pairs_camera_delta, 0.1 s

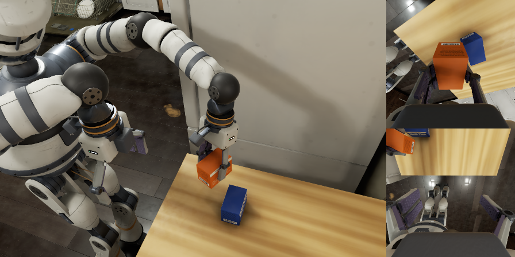R -143 95 642, 9 69 72, -35 69 -63, 120. L 52 101 812, -6 81 58, 68 46 -57, 49. Camera 781, -9 -69 -72

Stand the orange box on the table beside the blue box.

R: position x=+0 y=+0 z=+0 | L: position x=+26 y=-12 z=+6 rotation rx=-0.8 ry=-6.1 rz=-7.3 grip=-4
